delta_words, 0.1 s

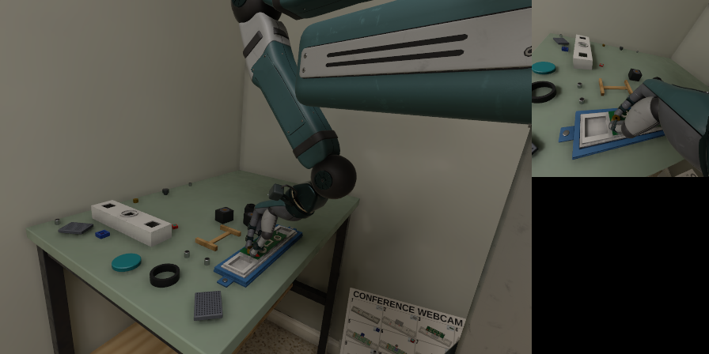R -7 295 512, -36 92 -15, -38 0 92, 3, tips 14 33 124, 16 58 125, 6 44 68. Base. Camera 1133, 2 26 96, 100 -8 0

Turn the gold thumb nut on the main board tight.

R right 2 away 1 tipnear 3 cw 9 tipleft 9 close 3t503511497i501490497m500500497
